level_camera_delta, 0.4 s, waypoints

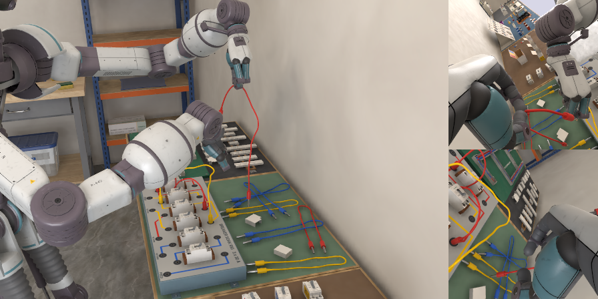R -19 619 1375, 42 89 15, -20 -7 98, 12, tips 24 35 133, 26 81 135, 9 55 93. L 31 406 1472, 1 100 -3, -25 3 97, 0, tips 24 -49 132, 29 -62 134, 9 -56 78. Base. Camera 843, -1 38 92, 100 4 0

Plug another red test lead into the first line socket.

R560560540500500499499t499499500i500501500m500500500 L540540510500500500500t503480488i504519486m500501501 B500500500
